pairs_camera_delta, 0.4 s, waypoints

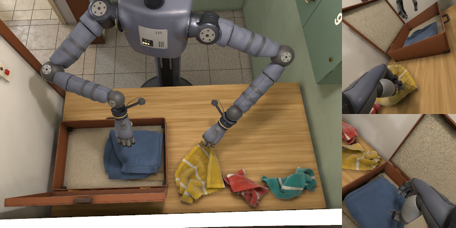R -186 102 1236, 2 36 93, 20 91 -35, 46, tips 15 16 124, 21 77 125, 4 78 125, -12 78 122, -27 80 109. L 177 131 1331, -11 45 88, 75 -55 37, 0, tips 11 -52 122, 20 -43 123, 1 -52 127, -13 -47 121, -27 -49 110. Base. Camera 1402, -2 -35 -94

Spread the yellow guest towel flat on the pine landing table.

R: position x=-1 y=-1 z=+0 rotation rx=+0.1 ry=-0.1 rz=+0.0 grip=+1 thumb thumb_x=+0 thumb_y=+0 thumb_z=+0 index index_x=+0 index_y=+0 index_z=+0 middle middle_x=+0 middle_y=+0 middle_z=+0 ring ring_x=+0 ring_y=+0 ring_z=+0 little little_x=+0 little_y=+0 little_z=+0 | L: position x=+0 y=-1 z=+0 rotation rx=-0.1 ry=-0.2 rz=-0.7 thumb thumb_x=+10 thumb_y=-36 thumb_z=-24 index index_x=-2 index_y=+18 index_z=-11 middle middle_x=+5 middle_y=+17 middle_z=-9 ring ring_x=+0 ring_y=-1 ring_z=+0 little little_x=+0 little_y=-1 little_z=+0 | base forward=+0 left=+0 turn_left=+0.0
